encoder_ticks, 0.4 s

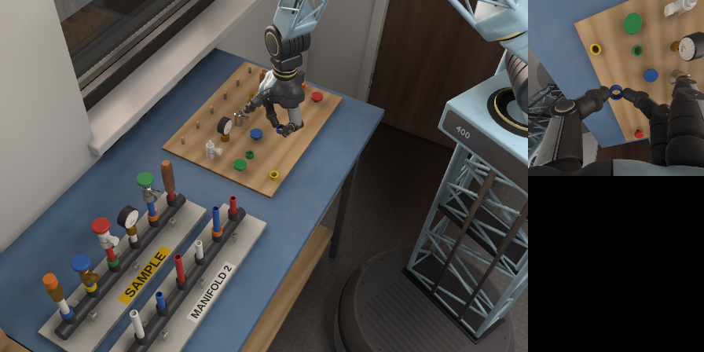R joints 41 44 -21 121 41 21 -9, 340 -465 132, 0 -1 -100, 7 -100 1, 19, tips 0 -22 175, 30 106 172, 0 20 178, -30 95 176. Torso joints 710. Base. Camera 1024 362 1154, -40 -52 -75, -81 59 2
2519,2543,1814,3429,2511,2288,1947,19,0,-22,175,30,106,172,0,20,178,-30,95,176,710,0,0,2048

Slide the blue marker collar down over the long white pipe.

2363,2523,1762,3411,2486,2337,2028,4,0,-13,172,30,107,171,0,6,172,-30,95,176,709,0,0,2048
